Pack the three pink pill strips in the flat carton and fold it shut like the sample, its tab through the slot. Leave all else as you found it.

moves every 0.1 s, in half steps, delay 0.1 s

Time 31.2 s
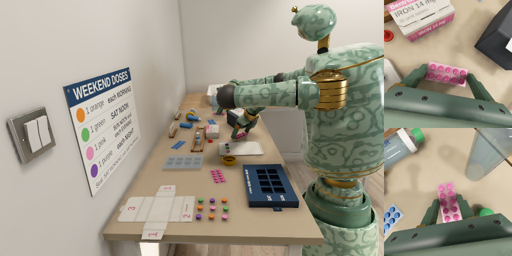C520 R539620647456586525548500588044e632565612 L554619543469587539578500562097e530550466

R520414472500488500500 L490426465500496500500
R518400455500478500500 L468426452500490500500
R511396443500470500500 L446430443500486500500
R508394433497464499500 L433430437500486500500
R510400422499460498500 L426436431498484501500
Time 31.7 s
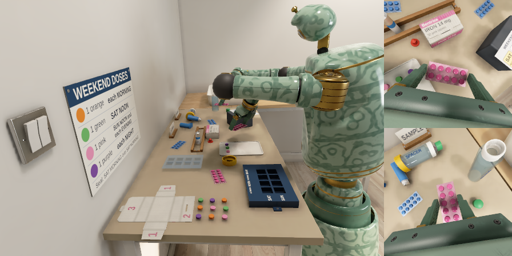C520 R543599639453586518535499594044e640556616 L548602533467587538574500567097e526537455

R514410408500458500500 L421442428498482501500
R517434392500460500500 L421456427500482500500
R517456381497462499500 L421470427500482500500
R518472372497462499500 L421480427498482501500
R520482367500462500500 L423484428498484501500
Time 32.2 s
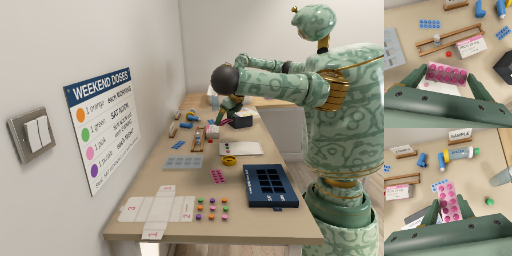C520 R547579613450587500500499600044e644549618 L528588514462587532563499577097e523529430

R520486367500464500500 L426488429500484500500
R522486365497464499500e480492499 L426488429500482500500
R522488365497462499500 L424488430498482501500
R522488371500464500500 L427488433499484503500
R518488391500470500500 L439490443501486502500
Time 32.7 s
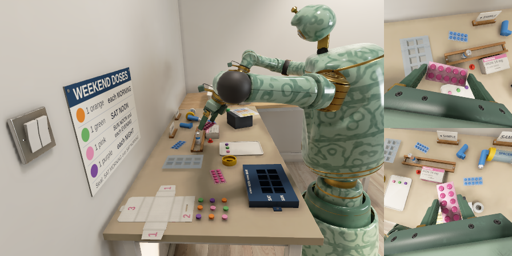C520 R552575578453587484467499594044e641547617 L507585495457587525550500586097e526531409

R513492417497476499500 L457492456500490500500
R507496453497486499500 L477496476
R503498484
L500498500
R502498499
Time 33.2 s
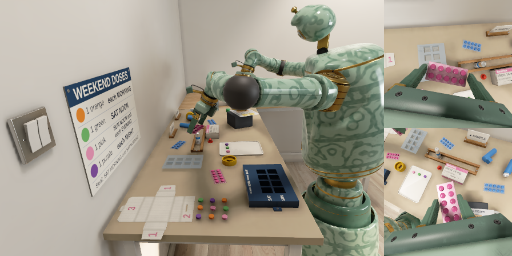C520 R555573560456587476451500587044e634547616 L497584485456587522544499590097e529532401

hold
hold
hold
R502498499
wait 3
B501503504
B504512516
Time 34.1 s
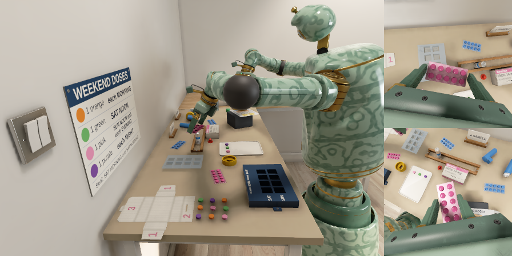C520 R555573560456587476451500587044e634547616 L497583485455587522544500590097e529532401

B507524534
B510534549
B513542560
B514547566
B513547566
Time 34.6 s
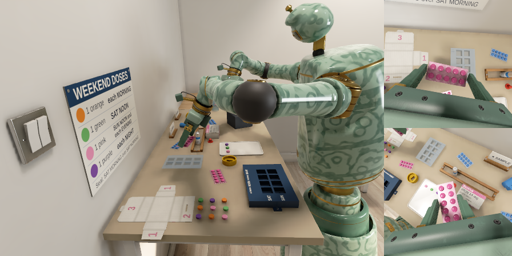C520 R531573531461587469438500578044e605547602 L486583448452587514529500596097e530532375

B512542559
B510534549
B507523533
B504511516
hold
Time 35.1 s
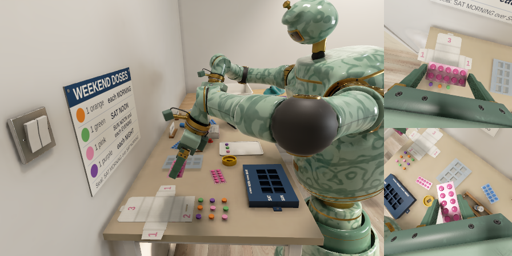C520 R511573494467587463425500566044e567547574 L481584404451587506511499599097e539532337

hold
hold
hold
R496518478500488500500 L492512500
R492538458500476500500 L482522504
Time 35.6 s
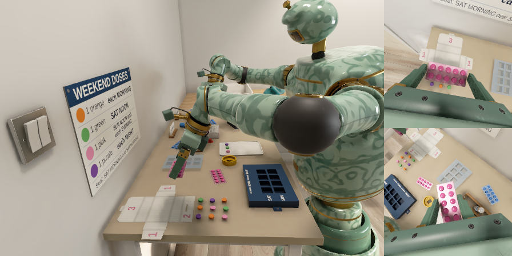C520 R511573494467587462424500565044e566547573 L481584404450587506511500599097e539532336

R488552444500468500500 L476532504
R486554438500466500500 L472532502500498500500
R488554438500466500500 L474534502
R488554440500466502500 L474532504
R488556440500464502500 L474534504
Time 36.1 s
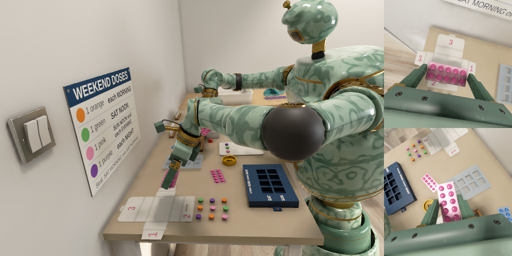C520 R507588478481587454408500539044e556554564 L474592405451587505510500599097e536536339

R488554440500464500500 L474534504500498502500
R488554440498466500500 L474532504
R488554442498466500500 L474532504
R490550446500468502500 L478530504
R492542454500474502500 L480524502
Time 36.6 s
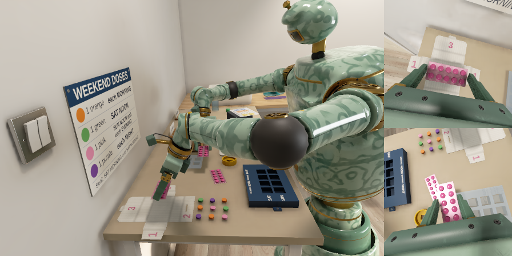C520 R504603462497587450400501507044e546561551 L466602406450587505509500600097e532542343

R496524472500484500500 L490514502
hold
L502498500
hold
hold
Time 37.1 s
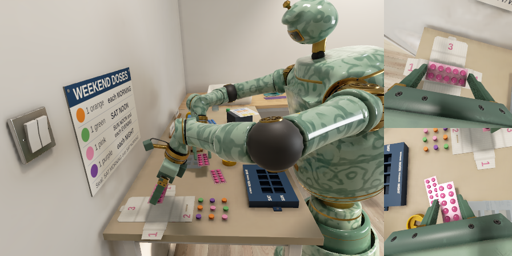C520 R503607457502587450400500497044e543563544 L464604406450587505510500600097e531544345

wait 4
R502498502 L502498502
hold
hold
L500498500
hold
R510504492 L500504500
